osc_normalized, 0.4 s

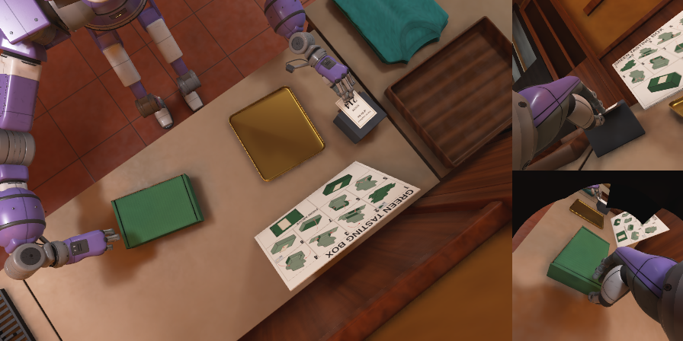R 595 -365 137, 0 0 -100, 26 97 0, 28, tips 15 26 124, 23 68 125, 6 68 125, -10 40 66. L 590 481 80, 80 16 -57, -56 -12 -82, 2, tips 15 -38 124, 24 -54 126, 6 -56 126, -10 -40 65. Base. Camera 789 25 1179, -13 8 -99, 52 85 0

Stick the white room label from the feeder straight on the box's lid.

[0.000, 0.000, 0.000, 0.000, 0.000, 0.000, 0.42, 0.000, 0.000, 0.000, 0.000, 0.000, 0.000, 0.000, 0.000, 0.000, 0.000, 0.000, 0.000, 0.004, 0.002, 0.071, 0.000, 0.000, 0.000, 1.00, 0.002, -0.017, -0.006, -0.004, 0.006, 0.002, -0.004, 0.014, -0.007, 0.000, 0.000, -0.015, 0.000, 0.000, 0.000]
